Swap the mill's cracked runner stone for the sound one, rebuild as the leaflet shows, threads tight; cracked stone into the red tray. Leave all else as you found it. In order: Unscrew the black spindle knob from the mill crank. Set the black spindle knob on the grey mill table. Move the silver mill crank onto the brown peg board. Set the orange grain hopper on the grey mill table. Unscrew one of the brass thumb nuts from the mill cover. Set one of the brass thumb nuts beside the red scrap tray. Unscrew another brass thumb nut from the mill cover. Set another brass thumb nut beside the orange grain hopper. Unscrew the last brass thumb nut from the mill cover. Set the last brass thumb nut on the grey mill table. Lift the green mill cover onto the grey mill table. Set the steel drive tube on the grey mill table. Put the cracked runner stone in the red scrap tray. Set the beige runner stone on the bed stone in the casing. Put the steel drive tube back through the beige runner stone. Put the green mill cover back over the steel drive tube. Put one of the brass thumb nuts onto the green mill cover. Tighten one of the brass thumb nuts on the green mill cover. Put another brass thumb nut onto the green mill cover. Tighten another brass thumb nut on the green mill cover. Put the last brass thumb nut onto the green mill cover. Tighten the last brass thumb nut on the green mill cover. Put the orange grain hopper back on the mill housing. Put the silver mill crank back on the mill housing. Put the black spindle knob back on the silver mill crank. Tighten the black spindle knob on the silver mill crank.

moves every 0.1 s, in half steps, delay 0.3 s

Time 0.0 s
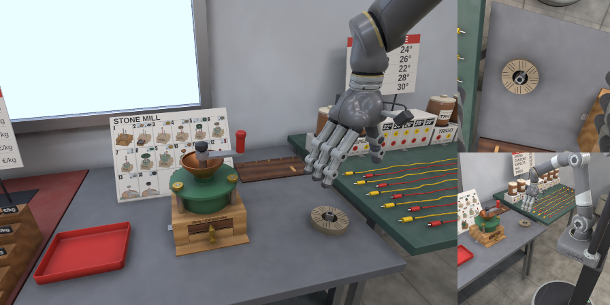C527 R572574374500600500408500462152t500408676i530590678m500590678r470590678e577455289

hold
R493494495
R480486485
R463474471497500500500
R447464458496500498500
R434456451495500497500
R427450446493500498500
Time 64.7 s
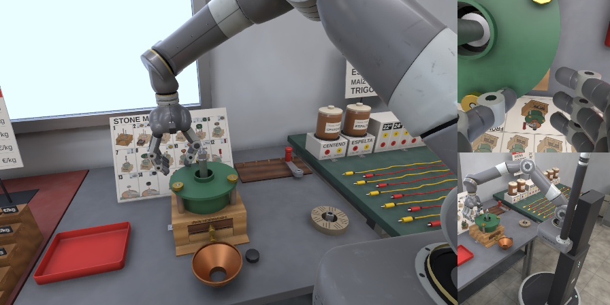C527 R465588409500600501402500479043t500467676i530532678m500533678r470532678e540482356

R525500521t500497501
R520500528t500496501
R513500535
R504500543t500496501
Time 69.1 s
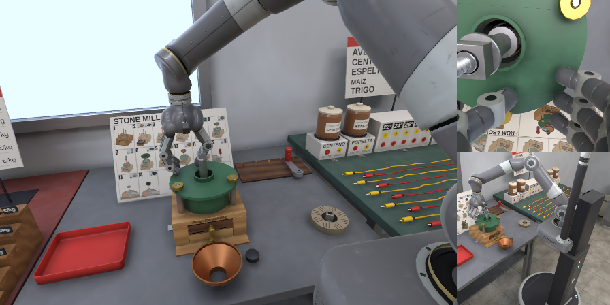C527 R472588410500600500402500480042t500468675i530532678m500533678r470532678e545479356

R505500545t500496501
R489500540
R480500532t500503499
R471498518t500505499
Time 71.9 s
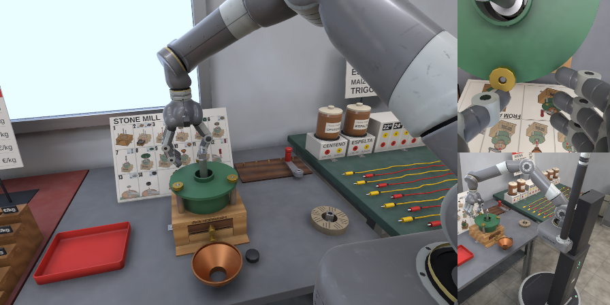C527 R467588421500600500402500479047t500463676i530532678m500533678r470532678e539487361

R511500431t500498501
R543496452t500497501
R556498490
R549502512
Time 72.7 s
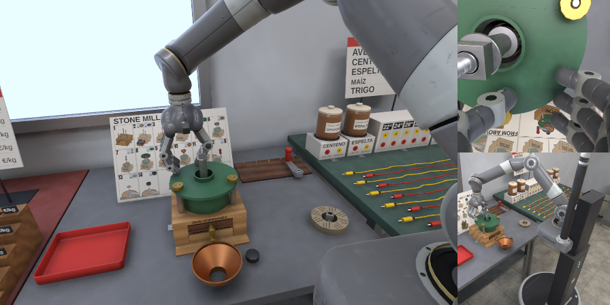C527 R472588410500600500402500479042t500468675i530532678m500533678r470532678e545479356

R509500542501504502500t500496501
R511500532501530502500
R518500516501560504500t500503499
R519496505501574504500t500503499
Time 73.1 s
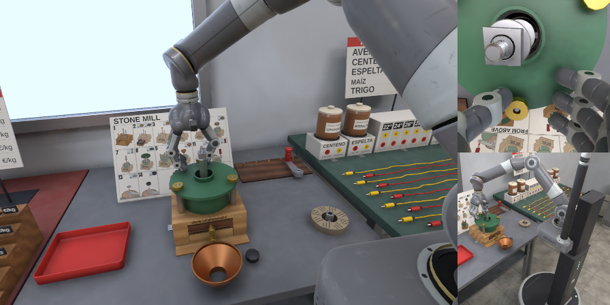C527 R476588415500600500402500482049t500461677i530532678m500533678r470532678e546480358

R514494501501572504500
R503496500500544503500t500502500
R500500500
R501500502
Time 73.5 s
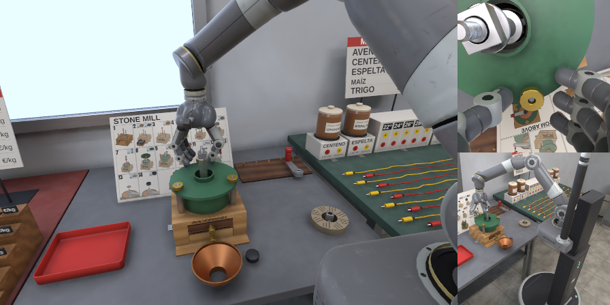C527 R479587417497600501405497532046t500464676i530532678m500533678r470532678e547477355

hold
Rt500504500i500496500m500496500r500496500
Rt500512500i500488500m500488500r500488500
Rt500512500i500488500
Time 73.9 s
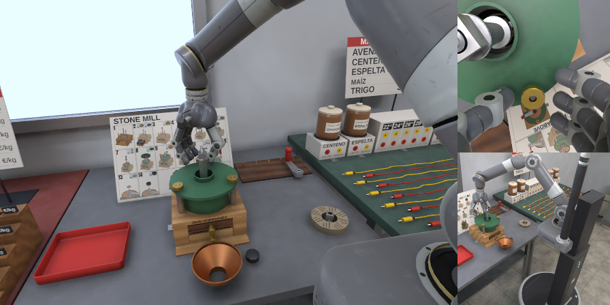C527 R479587418497600501408497538045t500465676i530532678m500533678r470532678e547477355

Rt500508500i500494500m500493500r500494500
Rt500504499m500499500
Rt500505498i500499499m500499499r500499499
Rt500507497i500498499m500497499r500498499
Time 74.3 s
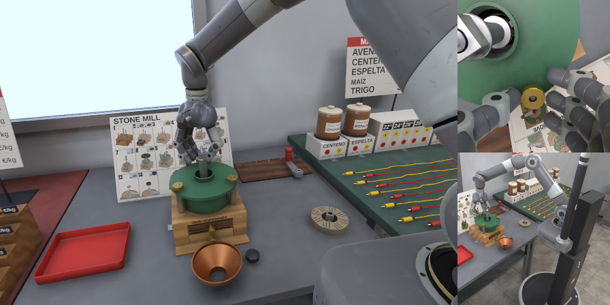C527 R479587418497600501407497538025t500474676i530522678m500523678r470522678e547477355

hold
Rt500507498i500497500m500495499r500497500
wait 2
R499500498500458500500t500507498
R500498500500416500500t500508498i500499500m500495499r500499500
R500498503501402502500
R500498503501400502500m500494499
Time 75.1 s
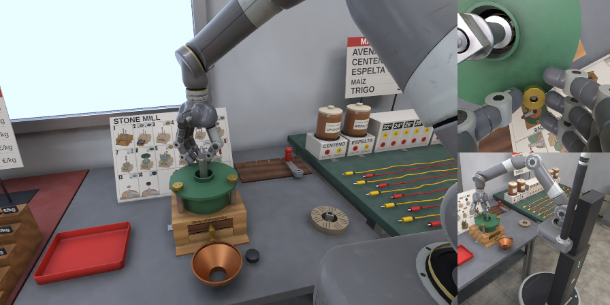C527 R479587417497600501406497533024t500476676i530519677m500523678r470519677e548477356

R498498501500400500500
R497500503500400500500i500499500m500493498r500499500e521524529
R497490500500418500500
R498474501500458500500
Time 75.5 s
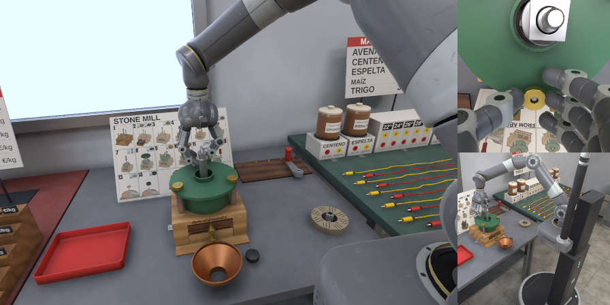C527 R480587417497600499408496461023t500477676i530518677m500523679r470518677e552480360

R497456500t500507498i500499500r500499500
R499436498m500492498
R497436497500506500500
R488454495500516500500
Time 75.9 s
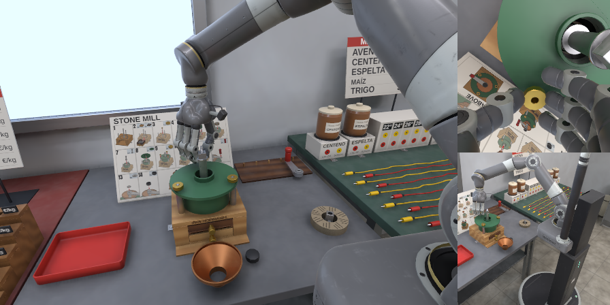C527 R479583418498600497436496424022t500478676i530517677m500523679r470517677e554481362

R468482490499534498500
R445508483499558498500i500499499m500490497r500499499
R430524474500576500500
R426532473500584500500
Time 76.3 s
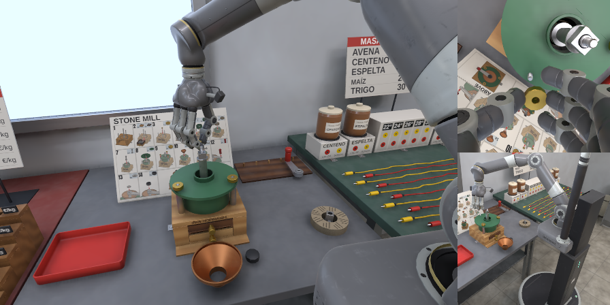C527 R477572417497600498429496430022t500478676i530516677m500524679r470517677e552478358

R426536473500584500500
R426538475502582499500
R430538474503578500500
R441536478501566502500
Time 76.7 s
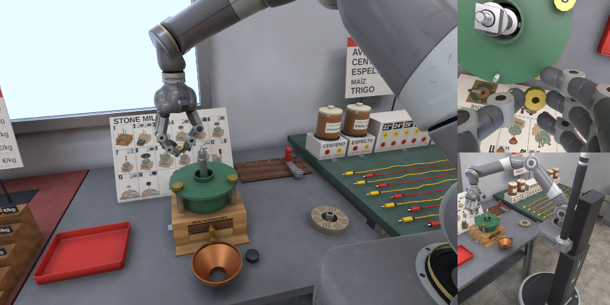C527 R462577411497600499402497481022t500478676i530515676m500524679r470516676e539482356

R455536483501552502500
R460548486501546502500
R460562486501544502500e467536504
R470578488501532502500
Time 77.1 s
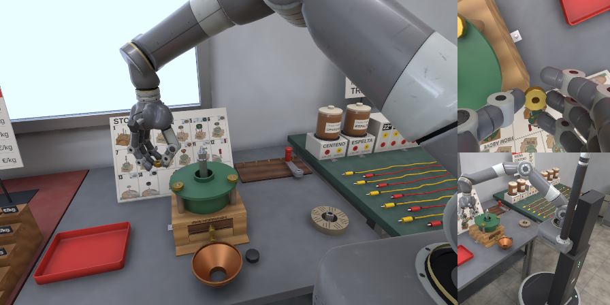C527 R449585406498600500405498530022t500478676i530515676m500524679r470516676e530487354

R483586495501518502500
R492596496500512503500
R493602498500508503500
R496594498500506500500
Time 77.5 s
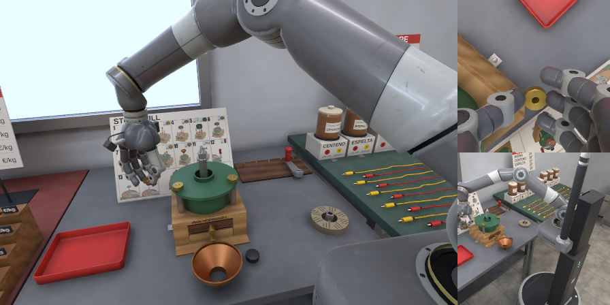C527 R440601404498600502419497559022t500478676i530515676m500524679r470516676e520498355

R499578498
R499554498501502502500
R500534500t500504499m500492497
R501514502t500501500m500497499
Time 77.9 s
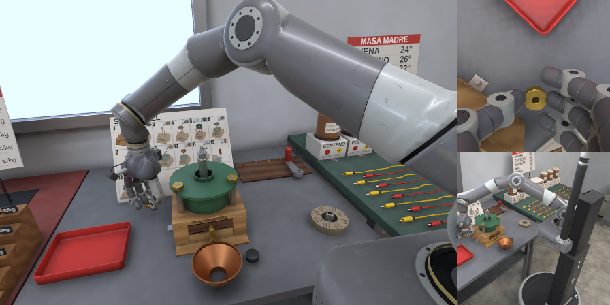C527 R439622403498600501423498564022t500478676i530515676m500524679r470516676e516508358

Rt500499500i500501500m500501500r500501500
Rt500498500i500503500m500502500r500503500
R502502499t500496500i500504500m500503500r500504500
Rt500495500i500505500m500504500r500505500
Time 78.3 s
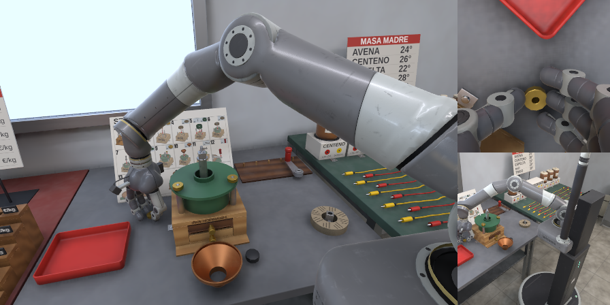C527 R438628403498600502424497565023t500478676i530515676m500524679r470516676e515511359

Rt500486500i500513501m500509499r500513501
Rt500485500i500512501m500506499
Rt500485500i500510501r500510501
Rt500489501i500505501r500505501
